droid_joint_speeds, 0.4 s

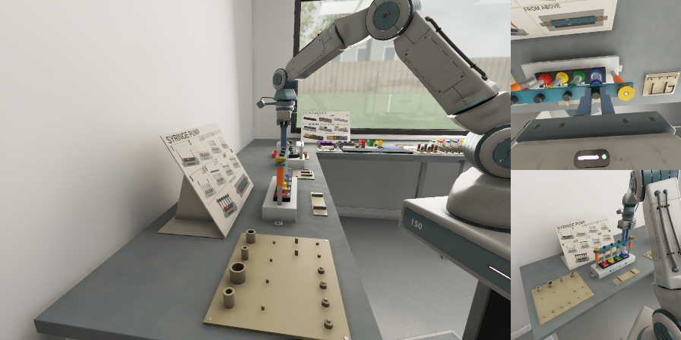R joints 36 35 -22 84 13 65 -41, 420 -438 193, -1 1 -100, -33 -94 0, 15. Torso joints 491. Camera 679 421 338, -17 -95 -26, -98 18 -1

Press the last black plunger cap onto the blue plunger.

[0.00, -0.01, 0.00, -0.01, 0.00, 0.02, 0.00, 1.00, 0.000]
